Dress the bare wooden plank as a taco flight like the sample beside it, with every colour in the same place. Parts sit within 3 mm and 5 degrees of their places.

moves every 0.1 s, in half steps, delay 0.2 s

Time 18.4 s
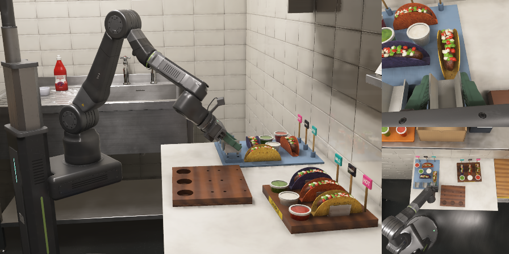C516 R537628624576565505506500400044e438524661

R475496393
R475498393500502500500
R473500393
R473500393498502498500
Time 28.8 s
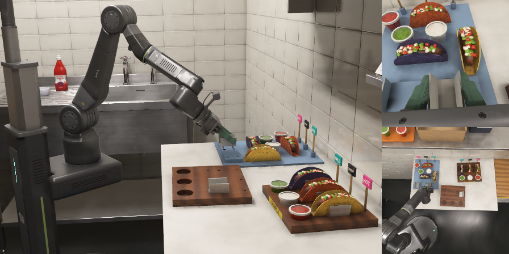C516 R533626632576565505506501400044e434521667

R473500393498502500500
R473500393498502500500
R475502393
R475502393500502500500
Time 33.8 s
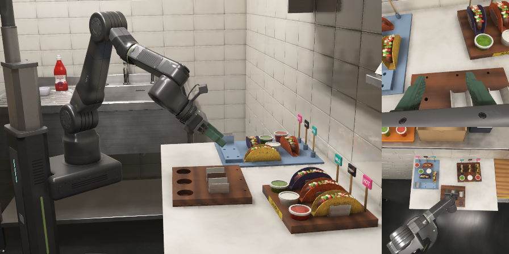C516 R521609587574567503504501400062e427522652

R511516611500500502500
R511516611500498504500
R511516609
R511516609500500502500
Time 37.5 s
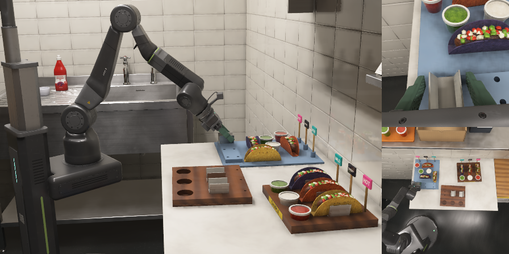C516 R536635671568573505507501400062e438520687

hold
hold
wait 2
R498490500
R498482500
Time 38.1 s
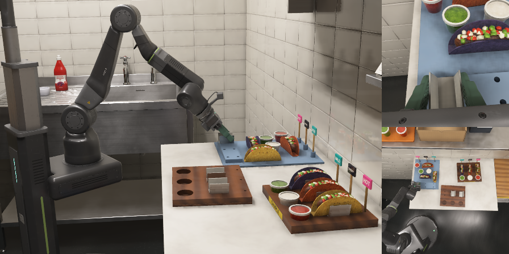C516 R536635671568573505507501400044e438520687

R498474502
R496470498
R490472471
R485476441
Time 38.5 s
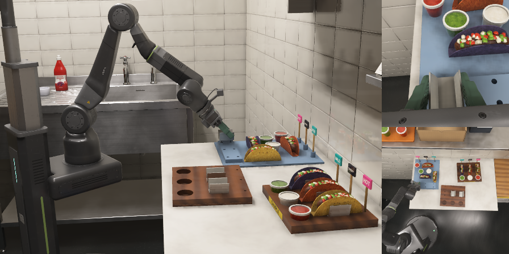C516 R535630671568573505507501400044e435518687

R479484416500502500500
R476492400
R475498393500502500500
R475500393
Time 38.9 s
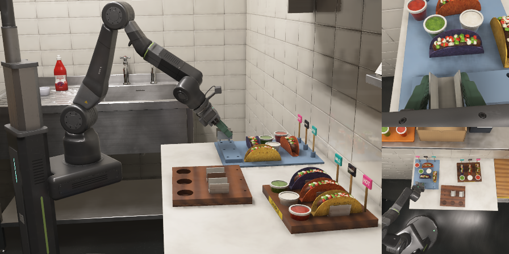C516 R532627653568573504506500400044e432517679

R473500393498502500500
R475500393
R475500393500502500500
R475500393
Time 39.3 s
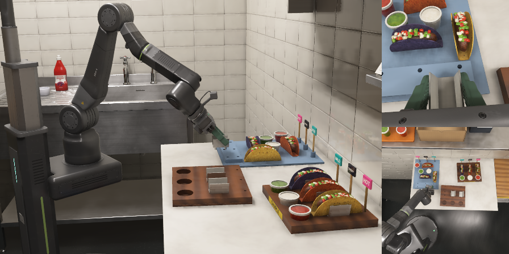C516 R526627630568573503505500400044e431519668

R475502397500502500500
R476504404
R481506418498502500500
R486508435
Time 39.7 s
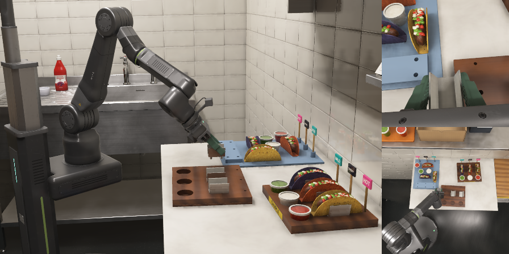C516 R521628607568573503504501400044e432523656

R489510459
R494512479
R499506494
hold
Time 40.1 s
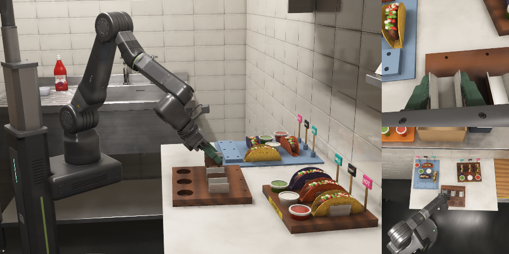C516 R519630596568573502503500400044e433526650

hold
hold
R498500502
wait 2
R500502502
R500504504
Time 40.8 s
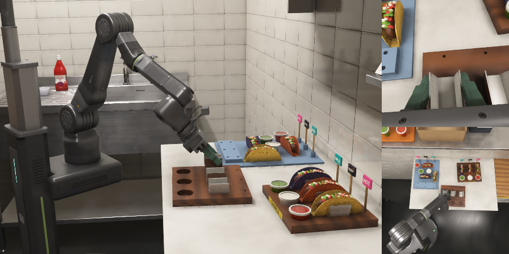C516 R519631596568573502503500400044e433526650

R500508504502500500500
R500510502
R500510500
R498510502
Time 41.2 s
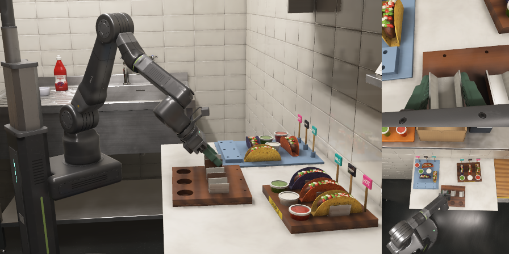C516 R519632596568573503503501400044e434527649

R498510502
R500508502
hold
hold
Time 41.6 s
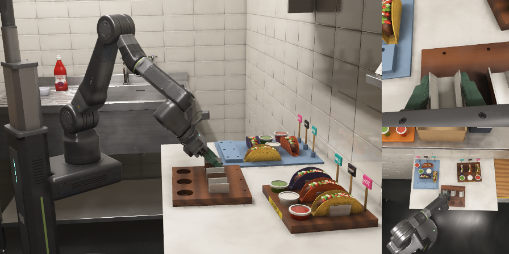C516 R519635596568573503503501400044e435528648

R500498502
hold
hold
hold
R498500502500500500518
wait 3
R500498502
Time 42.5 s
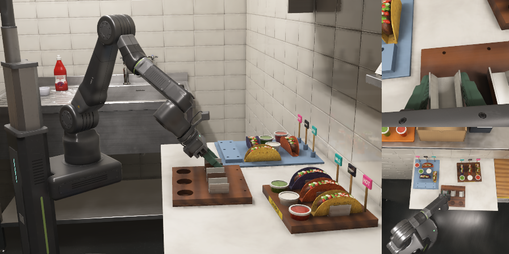C516 R519635596568573503503501400051e435528648

hold
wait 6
R500484502
R500464502
R500434504498498498500
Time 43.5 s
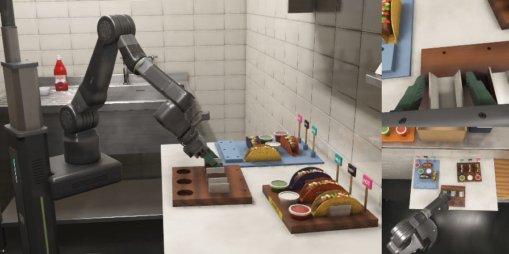C516 R519635596568573503503501400062e434527648

R503414506498498496493
R519406516501500494500
R538416529501500494500
R558462547501498494500
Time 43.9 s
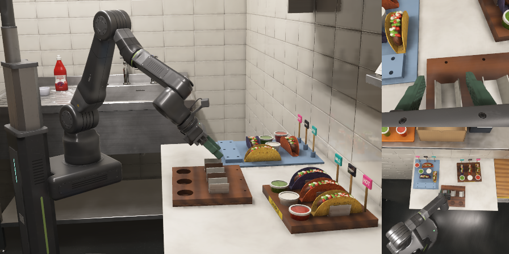C516 R520619597570572503504500400062e429522655

R573510560501498492500
R581536565501498492500
R581536567499498492500
R577534565499498492500
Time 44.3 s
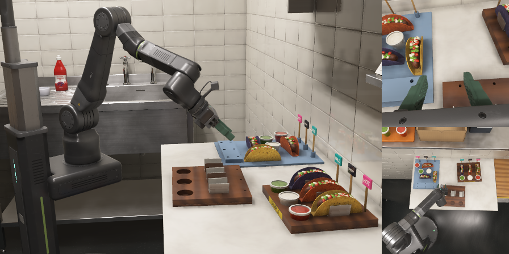C516 R534614608573568504505501400055e434523659

R571532560501498492500
R560528551
R547522542500500496500
R532514529
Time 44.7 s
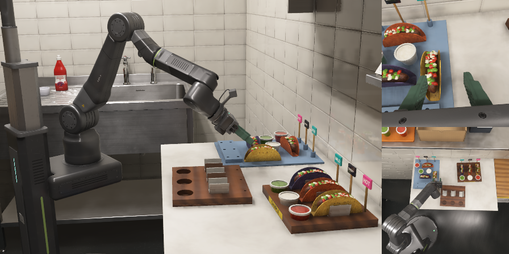C516 R551622621576564505506500400055e445528662

R521508518
hold
R500500502
hold
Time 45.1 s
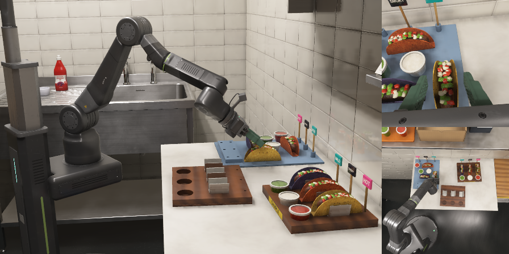C516 R558625627577563505506500400055e448531663

hold
R498498502
hold
R500502502
R506512501
R512520501
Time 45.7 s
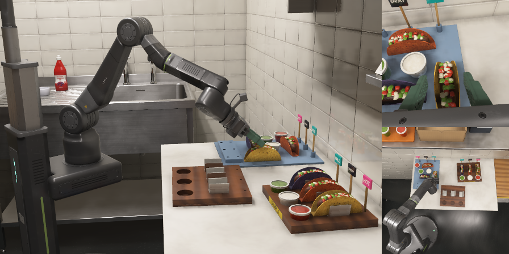C516 R558626627577563505506500400055e449531663

R514522501
R512518501498500498497
R508514503
R504506502
